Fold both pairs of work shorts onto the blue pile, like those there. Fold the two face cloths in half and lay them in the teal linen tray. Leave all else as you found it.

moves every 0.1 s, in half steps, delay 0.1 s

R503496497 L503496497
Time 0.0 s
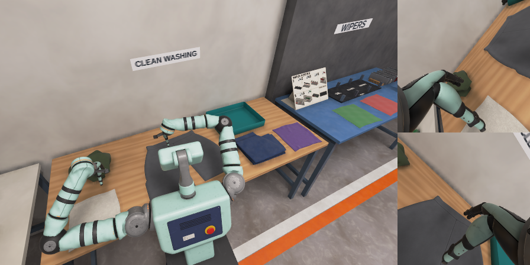C541 R448705472500600500469500595080t513490603i518589604m503590605e531663454 L375700403500600500530500405081t513510603i518411604m503410605e358700326

B499498504
B498492513
B495485525
B493478538
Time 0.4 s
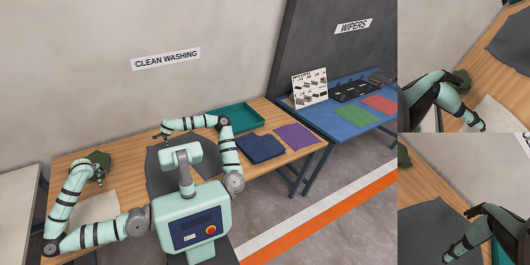C541 R446705470501600500466500594080t513490603i518589604m503590605e530663455 L376701399501600500533500406081t513510603i518411604m503410605e360700323

R509496498 B492472549
B490466558
B489461565
B489458570
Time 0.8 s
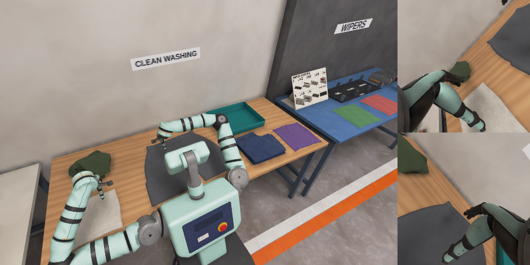C541 R441705462500600500452500588080t513490603i518589604m503590605e527663459 L383700380500600500548500412081t513510603i518411604m503410605e377700305

B488457574
B488457574
B489457572
B489460568
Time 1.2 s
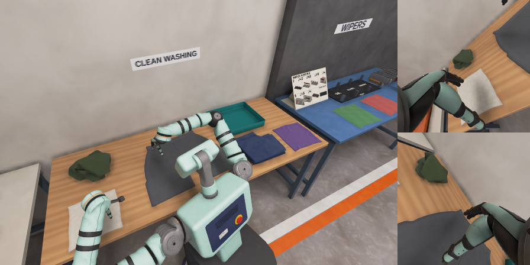C541 R437705449500600500433500575080t513490603i518589604m503590605e520663466 L398700357500600500566500425081t513510603i518411604m503410605e409700282

B490464562
B491468554
B492474544
B494482532
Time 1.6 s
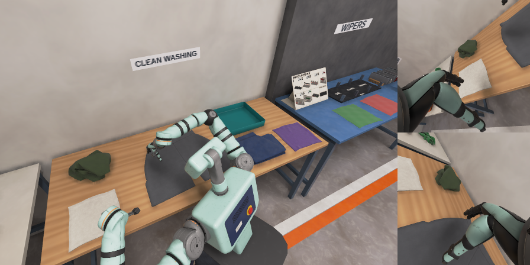C541 R435705438500600500421500561080t513490603i518589604m503590605e513663470 L413700340500600500579500438081t513510603i518411604m503410605e439700268

B496489519
hold
hold
B500500500
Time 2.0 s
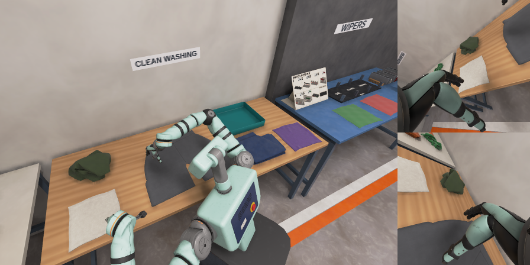C541 R434705435500600500418500557080t513490603i518589604m503590605e511663471 L418700336500600500582500442081t513510603i518411604m503410605e451700265

R504498499
R506502495494500499500
R507510486487500497500e494508502
R505518475479500494500e494510502
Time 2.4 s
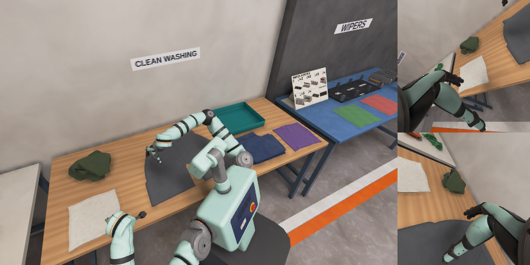C541 R434706434501600497418503557080t513490603i518589604m503590605e510663471 L418700336500600500582500442081t513510603i518411604m503410605e451700264

R505524462471500493500e491516505
R506528454460500492500e489522509
R510528443450502489500e490522510
R514526432442508486500e489528512
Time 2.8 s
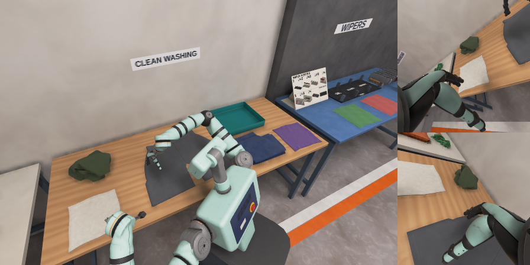C541 R435712424508596472419522554080t513490603i518589604m503590605e509666472 L418700336500600500582500442081t513510603i518411604m503410605e451700265

R513520422434512482500e487534513
R510512417425518479500e487536513
R507496417419524474500e487538513
R499474423411532470500e491540515
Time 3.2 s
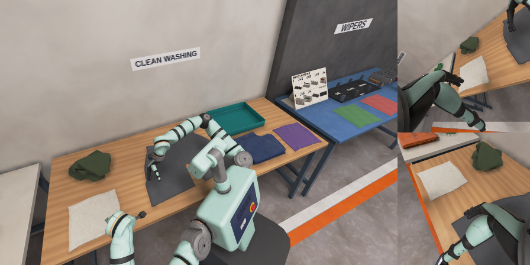C541 R438716405514567427431560541080t513490603i518589604m503590605e507672474 L418700336500600500582500442081t513510603i518411604m503410605e451700265

R477442444403542471500e492544519
R447410479396552471500e499546524
R423394522392560470500e503548526
R406390565390566466500e502550524
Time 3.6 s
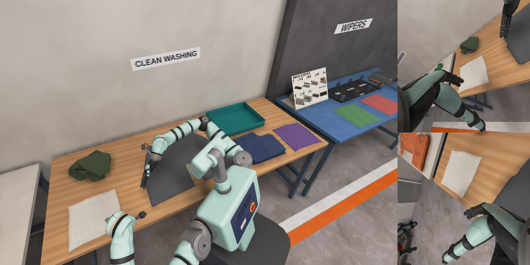C541 R426695396485489402460592496080t513490603i518589604m503590605e506682479 L418700336500600500582500442081t513510603i518411604m503410605e451700264

R397400605389570462500e503548523
R395424643386572459500e506550523
R402452677386574456500e508550522
R415490702388574452500e509550521
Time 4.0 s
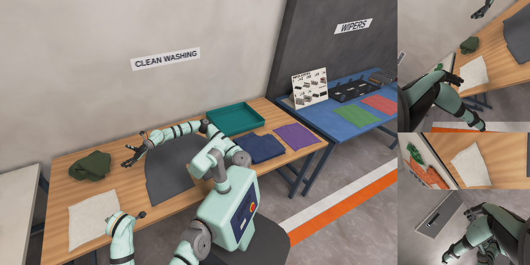C541 R403678421437442449471579446080t513490603i518589604m503590605e507689483 L418700336500600500582500442081t513510603i518411604m503410605e451700265

R437526713390574451500
R461550711394574453500
R486562700401572455500e511532514
R511576680408566454500e510528512
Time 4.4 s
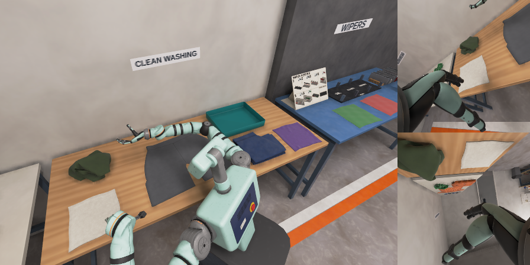C541 R389686470413466536453533418080t513490603i518589604m503590605e510697487 L418700336500600500582500442081t513510603i518411604m503410605e451700264

R532588652414560452500e510524510
R547594620418552454500e508520506
R556594586425544456500e508518506
R558588558432534458500e507516505
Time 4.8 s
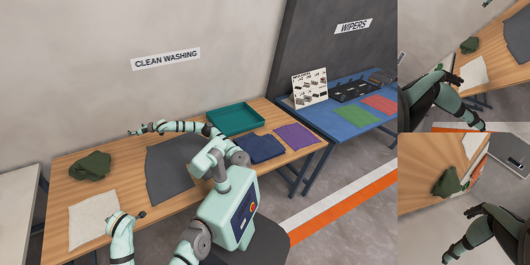C541 R397708502436531571427505432080t513490603i518589604m503590605e513702490 L418700336500600500582500442081t513510603i518411604m503410605e451700264

R557576538438528463500e505514503
R553560521445522468500e504510502
R550548508454516473500e500510503
R543536501463510476500e503510500
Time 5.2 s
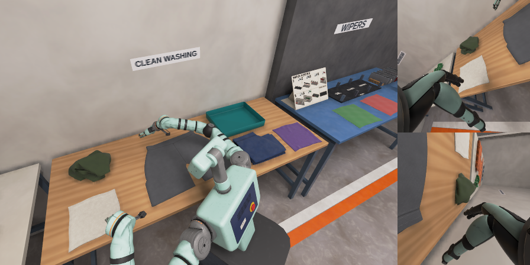C541 R410726508463574556416500446080t513490603i518589604m503590605e515705492 L418700336500600500582500442081t513510603i518411604m503410605e451700264

R534524498470506483500e500508500
R526516497479504487500
R517508499488502492500
R507502499495502497500
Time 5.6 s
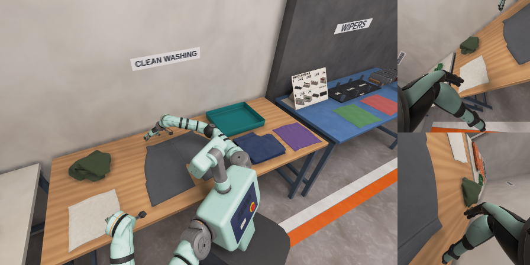C541 R417732508476588541413500450080t513490603i518589604m503590605e517707493 L418700336500600500582500442081t513510603i518411604m503410605e451700264

hold
hold
hold
R504496499
hold
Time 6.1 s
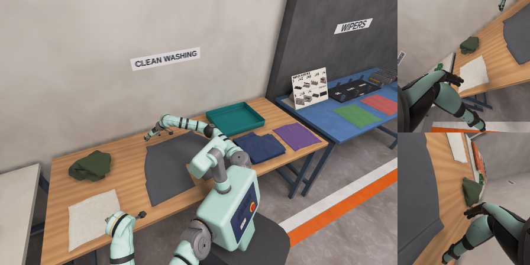C541 R417733508477588541413500451080t513490603i518589604m503590605e517707493 L418700336500600500582500442081t513510603i518411604m503410605e451700264

L503498500500502500500
L503502503502504499500
L499508506502508496500e491510505
L498512510503512495500e487518506
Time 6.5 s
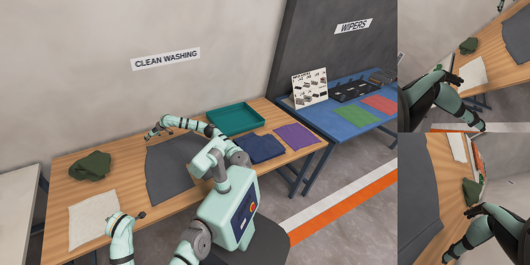C541 R417733508477588541413500451080t513490603i518589604m503590605e517707493 L418701337501600501580499441081t513510603i518411604m503410605e451700264

L496516514503514495500e485520507
L497522518504518492500e484522508
L496526524505524491500e477528513
L495528532508528491500e474530516
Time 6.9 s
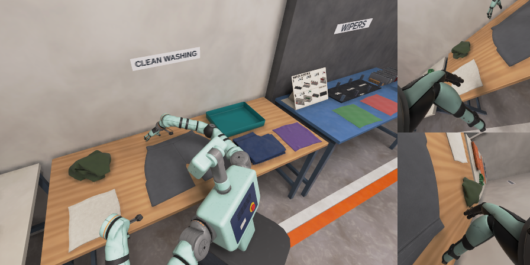C541 R417733508477588541413500451080t513490603i518589604m503590605e517707493 L417706341508600503572496431081t513510603i518411604m503410605e448705266

Re495504497 L497530541509532492500e471530521
Re495506497 L499532550511536491500e466532528
L501532558511540491500e460532536
L506530567512542493500e458530540
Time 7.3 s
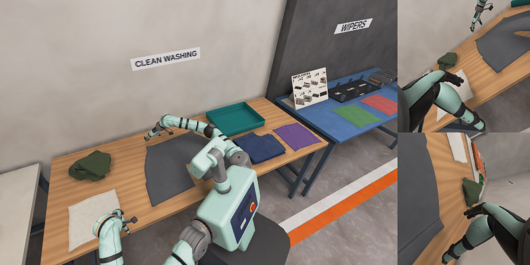C541 R417733508477588541413500451080t513490603i518589604m503590605e517707493 L416714351516599506551497414081t513510603i518411604m503410605e441712270

L511528574513544494500e456526547
L516526580514546499500e454524554
L523526585513548500500e451518561
L528522588511548501500e451510566
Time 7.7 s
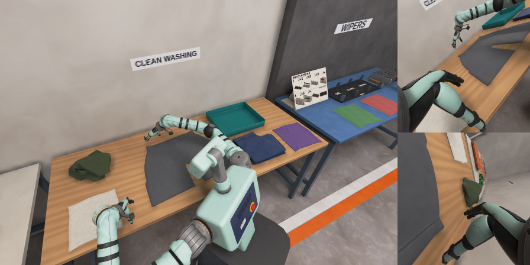C541 R417733508477588541413500451080t513490603i518589604m503590605e517707493 L418721368522597508518504402081t513510603i518411604m503410605e432717280

L534518589511548504500e453502569
L537516586511546507500e458492571
L539516579509544508500e463484569
L540516574508542509500e468478568
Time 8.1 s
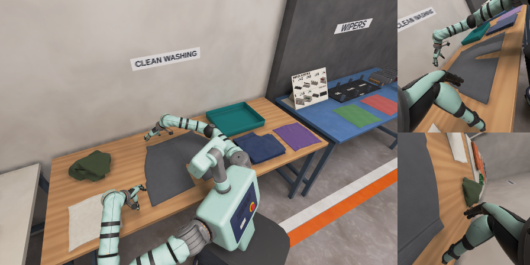C541 R417733508477588541413500451080t513490603i518589604m503590605e517707493 L425726387521598505482509402081t513510603i518411604m503410605e421716295

L539516566506538511500e472470564
L536516556503534513500e479466559
L530514546501530514500e485464554
L526512538501526514500e490462547
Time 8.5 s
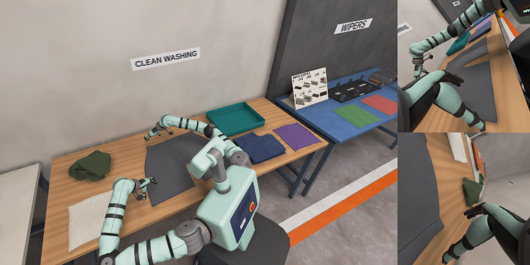C541 R417733508477588541413500451080t513490603i518589604m503590605e517707493 L432730401514599502454508412081t513510603i518411604m503410605e415709309

L520512530501522514500e492466540
L515512524500518513500e495468535
L510508518500514510500e497474528
L507504512501510507500e499478521
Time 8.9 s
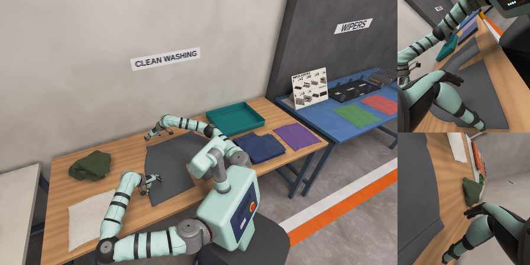C541 R417733508477588541413500451080t513490603i518589604m503590605e517707493 L435734408504600500439503420081t513510603i518411604m503410605e414700318

L505504506499508506500e500484518
L503500503499504506500e500490513
hold
hold
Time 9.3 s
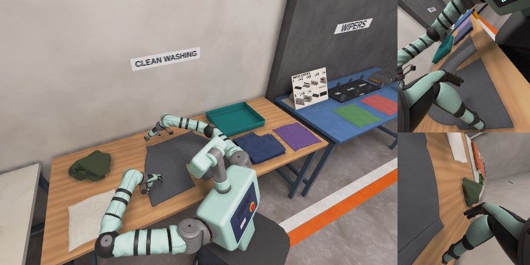C541 R417733508477588541413500451080t513490603i518589604m503590605e517707493 L436735409500600500436500423081t513510603i518411604m503410605e414696321

hold
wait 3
L504496499
L504494499
L503494497
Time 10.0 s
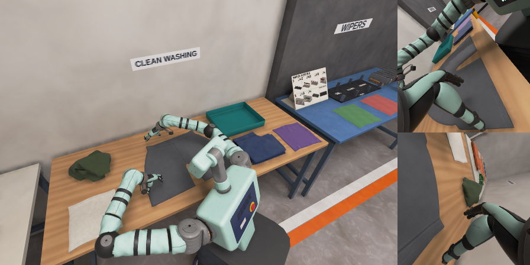C541 R417733508477588541413500451080t513490603i518589604m503590605e517707493 L436735409500600500436500423081t513510603i518411604m503410605e414696321

hold
hold
R498510501t500501500i500499500m500499500 L503510497t500499500i500501500m500501500
R494524502499500498500t500505501i500497501m500498500 L502522496t500495501i500503501m500502500
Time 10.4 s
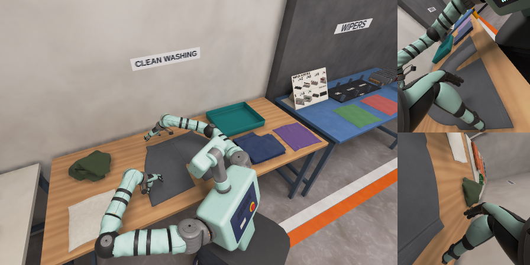C541 R417733508477588541413500450080t513490603i518589604m503590605e517707493 L436735409500600500436500423081t513510603i518411604m503410605e414696320

R493528504t500519504i500488503m500492501 L501526494t500481504i500512503m500507501
R492528506t500505501i500495501m500495500 L501526494t500495501i500505501m500504500
R494528505498500501500m500496500 L501526494m500504500
R494528502497500500500t500503500i500499500m500499500 L501526494t500497500i500501500m500501500
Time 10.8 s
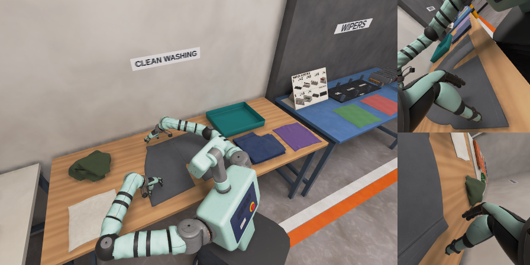C541 R414740509477589540413500450069t513500606i518581606m503584606e515710491 L436741408500600500436500423070t513500606i518419606m503416606e413699319

R493526504t500498499i500501499m500499500 L502526496t500502499i500499499m500501500
R493528504t500502500i500499500m500499500 L502526496t500499499i500503499m500504500
R494528505499500498500t500515501i500490501m500493500 L502526493t500500499
R494526505t500502500i500497500m500496500 L501524494500502500500t500497500i500504500m500504500
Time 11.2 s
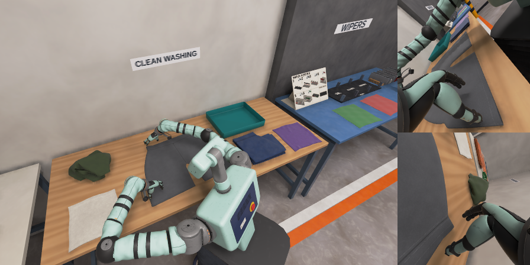C541 R412747510478590538413500450069t513500605i518581606m503582606e512714489 L436748407500600500436500423068t513500605i518421605m504419605e413702319

R495526504t500499499i500499499m500495500 L501524494t500497500i500504500m500505500
R495528504500500500500i500501499m500495500 L502526496t500496500i500505500
R494528505499500498500t500499499i500498500 L502526496t500496500m500505500
R494526502t500502500i500496500 L502524496t500496500i500504500m500502500
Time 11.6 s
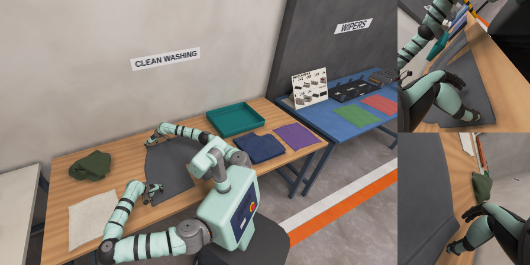C541 R410754512479590537413500450060t513503605i518577606m504575606e509717487 L435754406500600500435500424059t513497605i518426605m504424605e413705318

R499514498t500503500i500498500m500498500 L502514496t500484499i500511500m500506499
Rt500514500i500492500m500495499 Lt500498500i500502500m500501500
Rt500500499i500499500m500499500 Lt500503500i500497500
Rt500503500i500497500m500499500 Lm500499500
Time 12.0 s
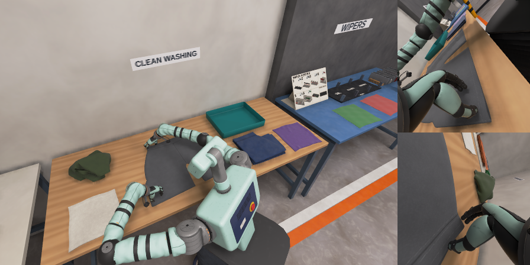C541 R409757512479590537413500450048t513510605i518570606m504571605e506718484 L435757406500600500435500424046t513489605i518432605m504428605e413707317

Rt500495499i500503499m500502500
Rt500497500i500502500
R505494496
R506492495i500501500
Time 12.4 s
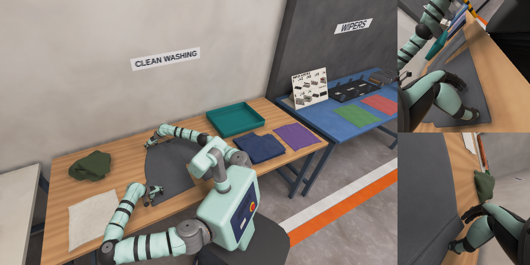C541 R409757512479590537413500450053t513506604i518573605m504572605e506718484 L435757406500600500435500424054t513494605i518427605m504427605e413707317

hold
R506496498498500501500
R504496499
hold
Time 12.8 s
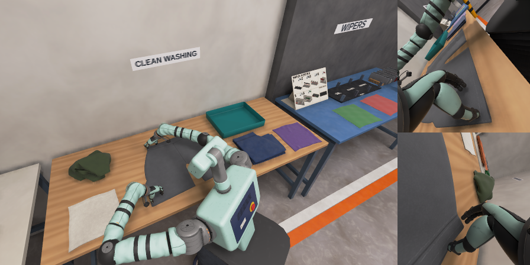C541 R410757512479591537413500450055t513505605i518573605m504573605e507718485 L435757406500600500435500424054t513494605i518427605m504427605e413707317

L502498499
R503502497 L502504499
R503510497 L502510499
R503512497 L503514500
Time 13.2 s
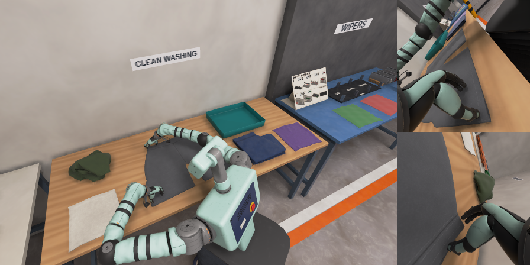C541 R409758512479591537413500450055t513505605i518573605m504573605e507718485 L435758406500600500435500424054t513494605i518427605m504427605e413707317

R503510497 L503514500e498506504
R503506497 L502510499e498502504
R503504497 L502506499
R503502497 L502502499
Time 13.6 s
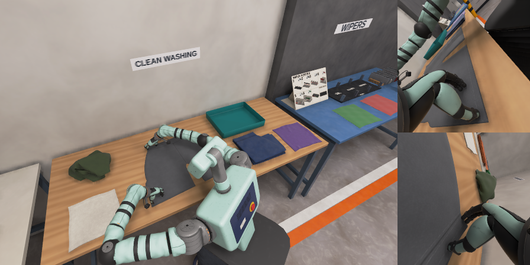C541 R409760512479591537413500450055t513505605i518573605m504573605e506720484 L435761406500600500435500424054t513494605i518427605m504427605e413708318

R503502497 L502502499
hold
hold
R504498499i500499500 Li500501500
R506498498t500504500i500497500m500499500 L503502500t500496500i500503500m500501500
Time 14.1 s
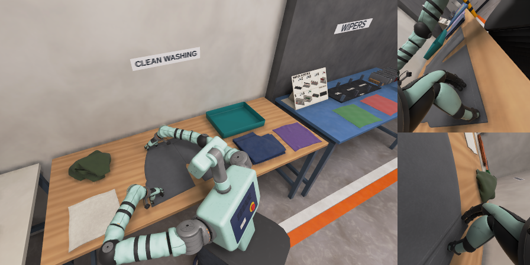C541 R409761512479591537413500450055t513505605i518573605m504573605e506720484 L435762406500600500435500424054t513494605i518427605m504427605e413709318

R507498499t501516499i500490500m500495500 L504502502t501484499i500510500m500505500
Rt502530495i500480498m500489499 L504500502t502469494i499520498m500510499
R506498501t504541486i500471493m500483497 L504500502t504458485i499529493m500516497
R508498501i499476493m500484497 L504502502i500526492m500517496
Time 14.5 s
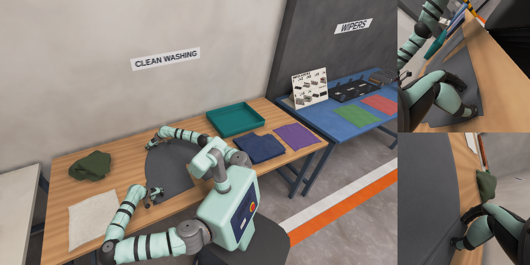C541 R410761512479591537413500450033t513520604i517564605m504567605e506721484 L436762406500600500435500424034t513480604i517435605m504432605e413709318

Rt502515493i499487495m500489497 L504500502t501485493i500516495m500512498
R507496499t500502500i500495499m500498500 L506498501t500499500i500506498m500503500
R508496501t499489505i501503502m500504502 L506498501t498512506i500497502m500495503
Rt499479506i501509502m500508503 L505498503t498522507i500490502m500491503
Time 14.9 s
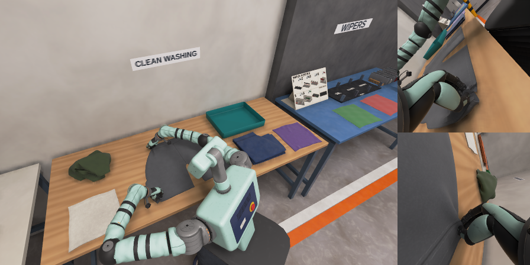C541 R410762513479591537413500450001t514539598i517552603m504553602e507721485 L436762407500600500435500424000t515460597i517449603m504447602e413709319

R507496499t499481505i500507502m500505502 L505498503t498520506i500491503m500495503
R507498499i500507501 L504498502t498516503i501492502m500496502
R506498501t500498501i500501501m500498500 L504500502t499509502i501497502m500501502
R506498501 L503502503t499506501m500501501
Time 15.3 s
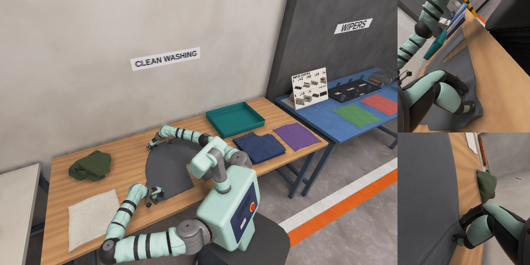C541 R411761513479591537413500450026t513520604i517558605m504560605e508721486 L437762407500600500435500424025t513479604i517442605m504441605e413709319

R506498501t500509499i500497500m500499500 L503502503t500498500i500501500m500502500
R506498501t502521494i500488496m500495498 L504502502t500492499i500504499m500502499
R506498501t503531487i499480493m500491497 L504502502t501479495i499511497m500505498
R506498501t505533481i499476490m500488495 L504502502t503467487i499519493m500509496
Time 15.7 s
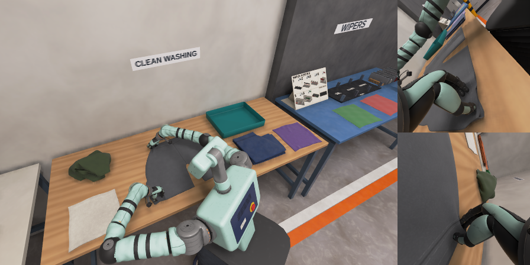C541 R412761514479591537413500450015t513529603i517555605m504557604e509721486 L437762408500600500435500424024t513481605i518444605m504444605e413709320

R507496499t504525484m500490496 L504500502t505463480i499523489m500513495
R508496501t504525485i499479491 L504498502i499519490m500511496
Rt503526484i497479490m501491497 L505498503
R506500501t503526483i497478489m501491497 L505498503t505472483i499521490m501509497
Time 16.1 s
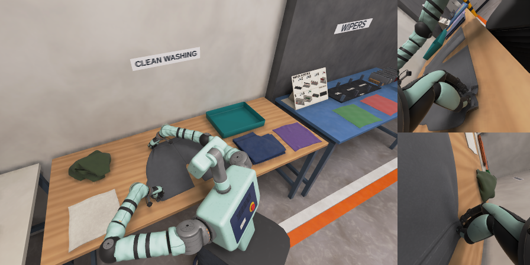C541 R413761514479591536413500450000t515538600i519551604m503551603e510721487 L438762409500600500435500424000t513464601i518452603m503451602e413709321

R507498502t504527482i498476488m501490496 L504498502t504472482i498522489
R508498501m500489496 L504498502t504471482m501510496
L505500503t505470481i498524488m500511495
R506500501t504528482i498475488
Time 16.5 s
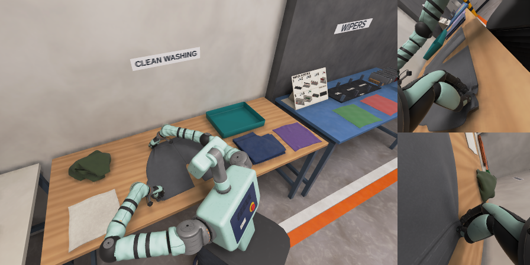C541 R413761514479591537413500450000t515539601i519551604m504550603e511721488 L438762409500600500435500424000t514464601i518452604m504452603e412709322

Rm500489495 Lt505469480i498524487m501511495
Rt504529481i498474487 Li498525487m502511495
Lt505468480
Li498525486m500512494
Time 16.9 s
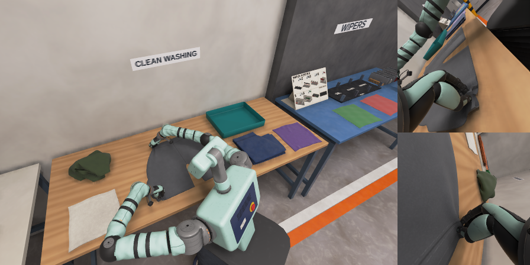C541 R414761515479591537413500450000t514539601i517551605m503549604e511722488 L439762410500600500435500424000t514464602i518452605m504453604e412709322

Ri499473486m501489494 L500500500t505467479
Li498526485
Rt505530480
Lt505467478
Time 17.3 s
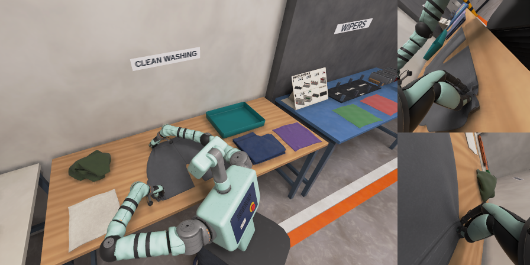C541 R414761515479591536413500450000t514539602i517551605m502549604e511722488 L439762410500600500435500424000t514464602i518453605m501455604e412709322

hold
R504496499 L502496499
R504490499 L504482499
R504482499e496486498 L507468502
R507476499 L507462502
R507474499 L508460501
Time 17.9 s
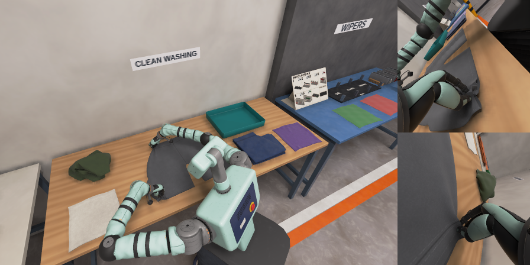C541 R414760515479591536413500450000t514539602i517552605m502548604e511720488 L439759410500600500435500424000t514464602i518452605m501455604e412708322

R507476499 L508462501
R506478501 L508460504
R507478502 L514452507
R510478502500500503500 L519444508
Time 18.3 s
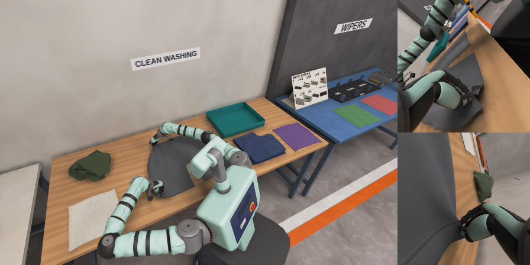C541 R415755515479591537413500450000t514539602i517552605m502548604e512718489 L440750411500600500435500424000t514464602i518452605m501455604e413703323

R511476501498500504500 L522442508
R511476501 L522442511
R510478502498500501500 L522444511
R510478502498500504500 L523444512
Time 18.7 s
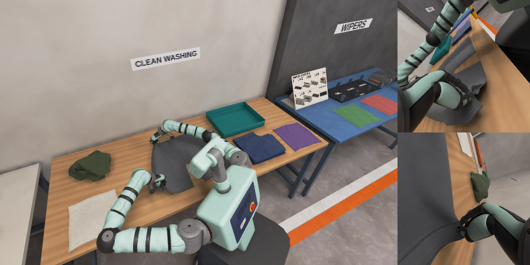C541 R416751516477591536413498450000t514539602i517551605m502548604e514716491 L445738413500600500435500424000t514464602i518452605m501455604e413697326

R513476503498500504500 L530446514
R515476506498500504500 L535448518502502499500
R516476507498500504500 L538448518502504499500e508468535
R515478506498500504500 L539448519500504500500e508468535
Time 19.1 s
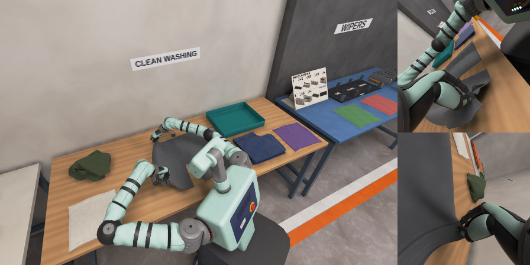C541 R418746517475590535413495450000t514539602i517551605m502549604e517715493 L451727417500600500435500424000t514464602i518452605m501455604e414691331

R515478503498500504500 L539448519t505467478
R514478504498500504500 L539452519500502500500
R515478506498500504500 L543456521500504500500
R518480506498500504500 L547462523502504499500
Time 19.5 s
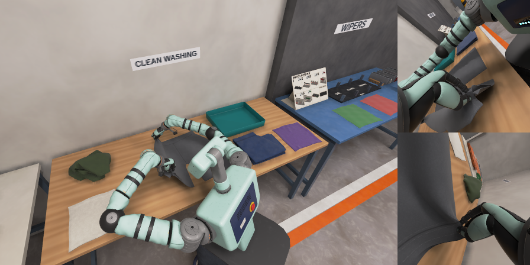C541 R421742519472590533414492450000t514539602i517551605m502549604e521714495 L459716421500600500433500426000t514464602i518452605m501455604e416683339

R518478506497500505500 L549466525502504499500
R518478506 L549466525500504500500
R517482504497500503500 L550464523500506500500
R514482504498500504500 L543468521
